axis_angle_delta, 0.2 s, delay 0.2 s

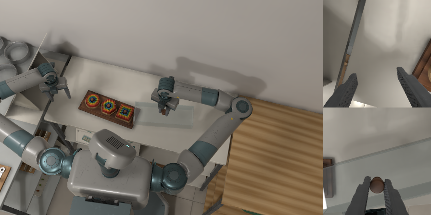R 461 -159 144, 0 -1 -100, -34 -94 1, 27. L 491 405 77, 0 -1 -100, 34 -94 1, 79. Base. Camera -227 -184 1633, 43 2 -90, 14 -99 4

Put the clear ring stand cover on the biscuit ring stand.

right position: 1.2 11.8 0.4; rotation: 0.06 -0.02 -1.00 6.4; gripper: 1.7
left position: -0.3 2.1 -0.4; rotation: 0.98 0.10 0.15 0.3
base: 0.0 0.0 0.0
